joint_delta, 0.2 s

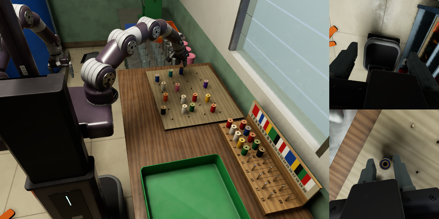R joints 49 61 14 50 0 29 0, 479 -668 97, 28 -32 -91, -75 -66 0, 34. L joints -17 54 11 79 0 36 17, 515 51 55, 0 0 -100, 0 -100 0, 94. Torso joints 774. Base. Camera -704 -254 862, 70 -19 -68, -22 -97 5

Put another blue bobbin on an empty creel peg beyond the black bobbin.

R500503500499500498500500 B500500500
